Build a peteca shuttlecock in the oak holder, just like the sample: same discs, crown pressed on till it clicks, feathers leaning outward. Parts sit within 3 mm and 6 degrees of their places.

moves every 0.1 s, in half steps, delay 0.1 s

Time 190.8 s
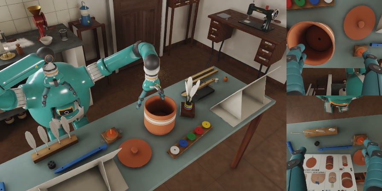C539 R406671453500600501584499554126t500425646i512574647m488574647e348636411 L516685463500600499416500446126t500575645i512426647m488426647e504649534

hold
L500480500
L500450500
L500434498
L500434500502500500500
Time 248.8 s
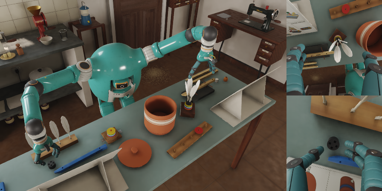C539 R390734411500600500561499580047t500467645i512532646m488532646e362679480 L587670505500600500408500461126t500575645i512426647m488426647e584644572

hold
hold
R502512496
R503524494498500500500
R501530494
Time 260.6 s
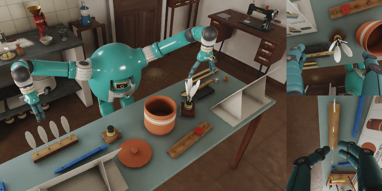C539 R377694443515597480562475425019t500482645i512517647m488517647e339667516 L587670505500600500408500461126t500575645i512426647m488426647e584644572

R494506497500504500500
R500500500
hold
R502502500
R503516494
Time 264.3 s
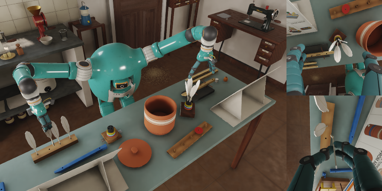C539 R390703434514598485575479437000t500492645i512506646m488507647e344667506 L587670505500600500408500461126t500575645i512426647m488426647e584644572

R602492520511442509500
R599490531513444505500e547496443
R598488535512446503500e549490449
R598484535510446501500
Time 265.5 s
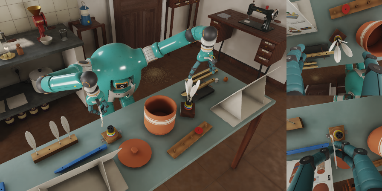C539 R454693453506598517585486550000t500492645i512506646m488507647e385664471 L587670505500600500408500461126t500575645i512426647m488426647e584644572

R525516510
R508508501500498498500
hold
hold
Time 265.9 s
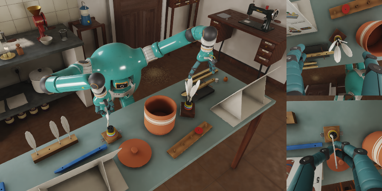C539 R459696455506598519582485556000t500492645i512506646m488507647e390663470 L587670505500600500408500461126t500575645i512426647m488426647e584643572

R498504500500504498500
R496510500498508498500i500492497m500491496
R496510500498508498500
R496508500500508498500
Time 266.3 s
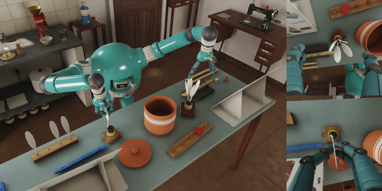C539 R459697455507598517583484553000t500492645i512506646m488507647e389664470 L587670505500600500408500461126t500575645i512426647m488426647e584643573

R498506500500506498500
hold
hold
hold
R502502498502498500500
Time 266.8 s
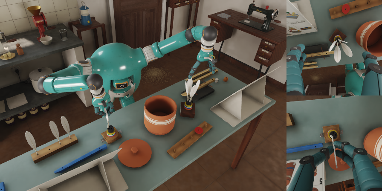C539 R459698455509598517585484550000t500492645i512506647m488507646e387664470 L587670505500600500408500461126t500575645i512426647m488426647e584643573

R506504495
R508506495502500502500
R506506497502500500500
R496506500500500496500
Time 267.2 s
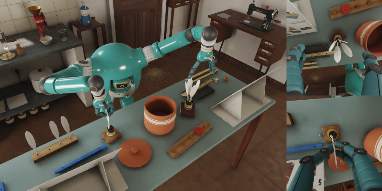C539 R460699454508598519585483551000t500492645i512506647m488507646e389665470 L587670505500600500408500461126t500575645i512426647m488426647e584643573

R490506503497500492500
R492504503
hold
hold
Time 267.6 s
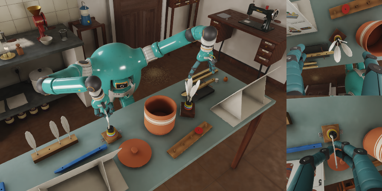C539 R459700455512598518584481551000t500492645i512506647m488507646e386666471 L587670505500600500408500461126t500575645i512426647m488426647e584643573

R488502501499500488500
R474506505496500478500
R472510505496500480500
R482514504499500486500
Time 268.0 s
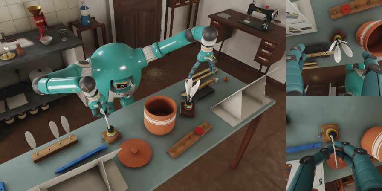C539 R456701455520597516582475551000t500492645i512506647m488507646e379667473 L587670505500600500408500461126t500575645i512426647m488426647e584643573

R494514501
R500512500500500498500
R500508500
hold
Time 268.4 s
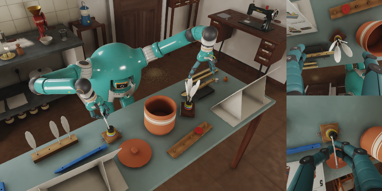C539 R454704455526595515580470551000t500492645i512506647m488507646e373669475 L587670505500600500408500461126t500575645i512426647m488426647e584643573

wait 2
Rt500507497i500494498m500493497
Rt500502499i500498499m500497499
Rt500499500i500501500m500501500
Rt500498500i500502500m500502500
Rt500497500i500503500m500504500
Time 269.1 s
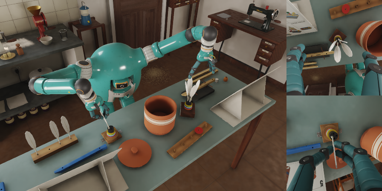C539 R454704455526595515580470551000t500491645i512507647m488508647e373669475 L587670505500600500408500461126t500575645i512426647m488426647e584643573

Rt500496500i500504500m500504500
Rt500494500i500507500m500506500
Rt500496500m500504500
hold
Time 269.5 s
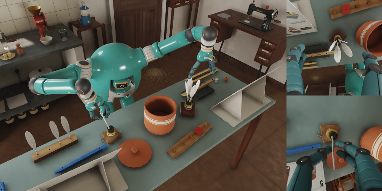C539 R454704455526595515580470551010t500486645i512512647m488513647e373669475 L587670505500600500408500461126t500575645i512426647m488426647e584643573

Rt500499500
hold
hold
R493472495
R487446491t500497500i500503500m500503500
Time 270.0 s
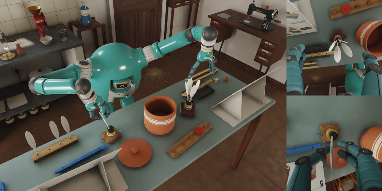C539 R454703455526595515580470551014t500484645i512515647m488515647e373669475 L587670505500600500408500461126t500575645i512426647m488426647e584643573

R485432489
R479430488500504500500i500502500e507474505
R461448490500520504500e487480515
R439474494501536508500e464488528
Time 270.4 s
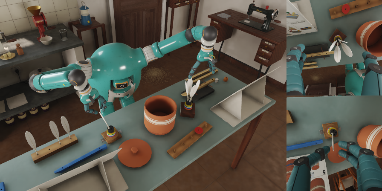C539 R451690453526595515581470550019t500482645i512517647m488517647e375665476 L587670505500600500408500461126t500575645i512426647m488426647e584643573

R419496496501550510500e444496540
R409508497499560510500
R405514495499566510500
R405516497499566508500
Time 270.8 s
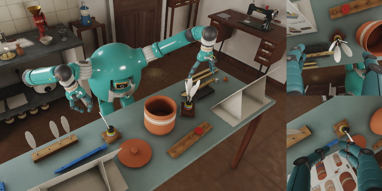C539 R432688451524597505596476512019t500481645i512517647m488518647e363664484 L587670505500600500408500461126t500575645i512426647m488426647e584643572

R405514497498566504500
R403514497498566502500
R403514497498566502500
R405514497496566500500
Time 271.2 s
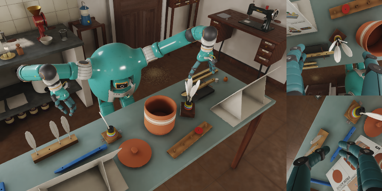C539 R410692450520598493591479464019t500481645i512517647m488518647e350666498 L587670505500600500408500461126t500575645i512426647m488426647e584644572

R407514497496564498500
R411516497496560496500e466510566
R435524496496546496500e475512551
R463528496498530496500
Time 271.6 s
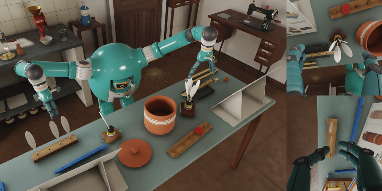C539 R391696449516597482564475427019t500481645i512517647m488518647e340668513 L587670505500600500408500461126t500575645i512426647m488426647e584644572

R483520496
R496508498500504500500
hold
hold
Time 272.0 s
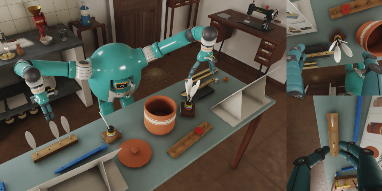C539 R387699449516597480556474421019t500481645i512517647m488518647e338669518 L587670505500600500408500461126t500575645i512426647m488426647e584643572

R504520496
R505540491
R507550489
R509552489t500503500i500497500m500497500
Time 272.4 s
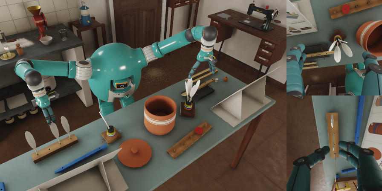C539 R388705447516597480556475421019t500481645i512517647m488518647e338669518 L587670505500600500408500461126t500575645i512426647m488426647e584643573

R509554489t500503499i500497499m500497499
R507548489t500503500i500497500m500497500
R504530496t500503499i500497499m500497499
R502510500t500501500i500499500m500499500
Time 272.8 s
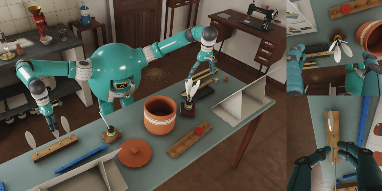C539 R390715445515597480556475421014t500484645i512515647m488515646e339669518 L587670505500600500408500461126t500575645i512426647m488426647e584643572

hold
Rt500502501i500497501m500497501
Rt500503501i500496501m500496501
Rt500504500i500495500m500495500
Rt500505500i500494499m500494499
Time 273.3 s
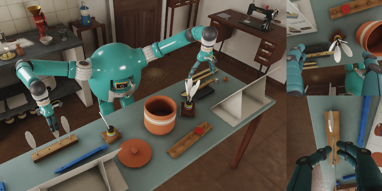C539 R390716445516597480556474421009t500486645i512512647m488512647e339669518 L587670505500600500408500461126t500575645i512426647m488426647e584643573

Rt500505500i500494499m500494499
Rt500504500i500495500m500495500
Rt500501500i500499500m500499500
Rt500505497i500497498m500497498
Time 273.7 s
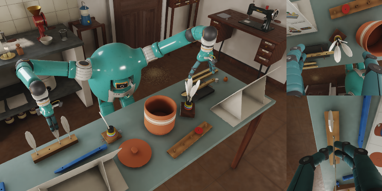C539 R390716445516597480556474421000t500490646i512507647m488508647e338669518 L587670505500600500408500461126t500575645i512426647m488426647e584643572

Rt500509495i500494496m500494496
Rt500511494i500493496m500493496
Ri500493497m500492497
R500496500t500509496
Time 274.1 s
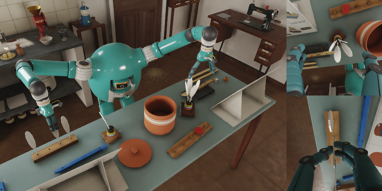C539 R390716445516597480556474421000t500492645i512506646m488507646e338669518 L587670505500600500408500461126t500575645i512426647m488426647e584643572

R500478500
R502456500
R510444499
R524442498500500502500
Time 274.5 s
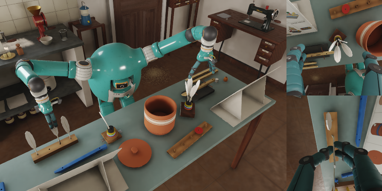C539 R390709445516597480556474421000t500492645i512506646m488507646e339668517 L587670505500600500408500461126t500575645i512426647m488426647e584643572

R554454497
R582470500502500500500
R598478513504500500500
R599482529506500499500
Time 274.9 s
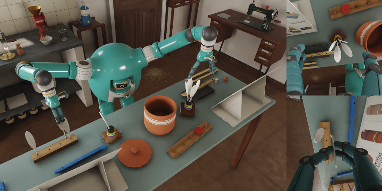C539 R404700445515597481556476421000t500492645i512506646m488507646e343667508 L587670505500600500408500461126t500575645i512426647m488426647e584643573

R598486541508502497500
R595486547510502497500
R595488551510502497500e547486449
R593488551510502497500
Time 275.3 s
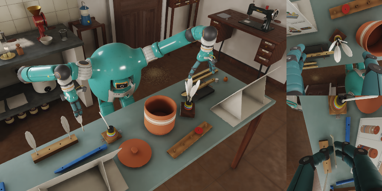C539 R425697455516598487555480419000t500492645i512506646m488507646e352666495 L587670505500600500408500461126t500575645i512426647m488426647e584643572

R595484549510502497500
R597484543510502497500
R588482522508502497500
R577486503506500497500
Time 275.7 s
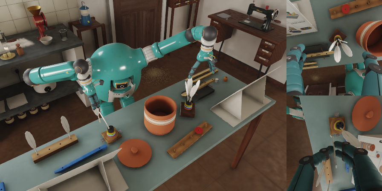C539 R443694464516598492554484417000t500492645i512506646m488507646e365662484 L587670505500600500408500461126t500575645i512426647m488426647e584644572

R553506489
R529526483500500498500
R513522489
hold
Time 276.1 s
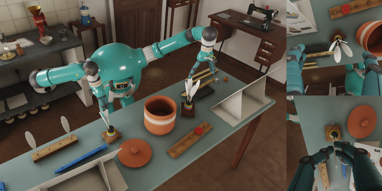C539 R456696462517598495553486417000t500492645i512506646m488507646e376662477 L587670505500600500408500461126t500575645i512426647m488426647e584644572

R500500500
hold
hold
R498504498498498498500
R498508498498496498500
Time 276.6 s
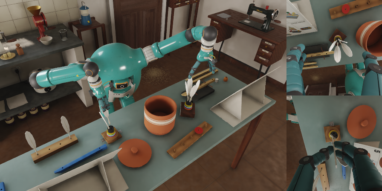C539 R456696462518598494554485417000t500492645i512506646m488507646e376662477 L587670505500600500408500461126t500575645i512426647m488426647e584644572

R498510498498496500500
R498510498498496500500
R500506498
hold
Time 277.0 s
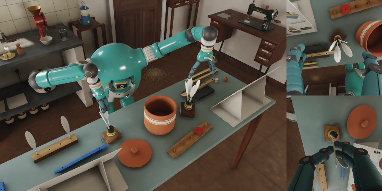C539 R456698462518598493556484419000t500492645i512506646m488507646e374663477 L587670505500600500408500461126t500575645i512426647m488426647e584644572

hold
hold
R500504498498500500500
R500506496m500491496
R497504494
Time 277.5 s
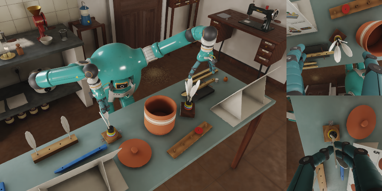C539 R456699461518598492556483419000t500492645i512506646m488507646e374663477 L587670505500600500408500461126t500575645i512426647m488426647e584644572

R497504494498502500500
R500506502494502501500
R503508510492500501500
hold
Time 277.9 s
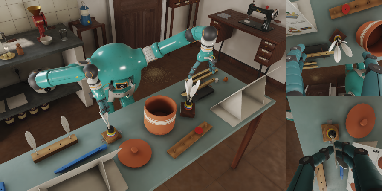C539 R456699461518598490555481419000t500492645i512506646m488507646e374663477 L587670505500600500408500461126t500575645i512426647m488426647e584644572

R500506502498500500500
hold
hold
R500500500
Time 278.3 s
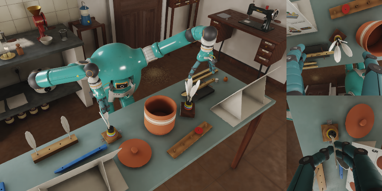C539 R456699462519597487555479419000t500492645i512506646m488506646e374663477 L587670505500600500408500461126t500575645i512426647m488426647e584644572

R500496500
R500494498506500499500
R500494498508500499500
R500498500506500499500
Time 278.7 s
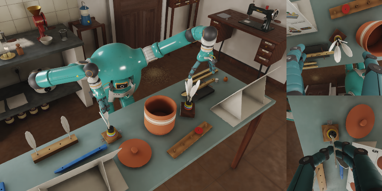C539 R456698462519598490555481419000t500492645i512506646m488506646e374663477 L587670505500600500408500461126t500575645i512426647m488426647e584644572

R500500500
hold
hold
R500504496502498500500
R499506494502496500500e498496502
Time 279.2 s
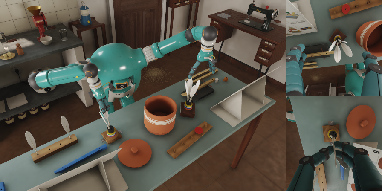C539 R456698462519598492556483419000t500492645i512506646m488506646e374663477 L587670505500600500408500461126t500575645i512426647m488426647e584644572

R499506494
R500504496
R500506502496500500500
R501506508492500501500
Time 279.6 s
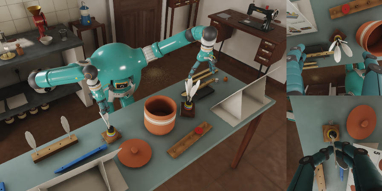C539 R456700461519598493557483419000t500492645i512506646m488506646e374663477 L587670505500600500408500461126t500575645i512426647m488426647e584643572

R501504508
R500502504498500500500
R500500500
hold
R500500502498500500500
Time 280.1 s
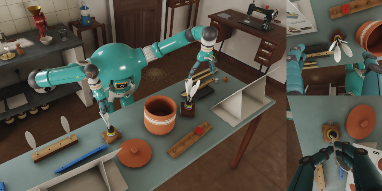C539 R456700462519598489557480420000t500492645i512506646m488507646e373663478 L587670505500600500408500461126t500575645i512426647m488426647e584643572

R501502512488500501500
R502506524480502502500
R502510524480502502500
R504512518486500501500
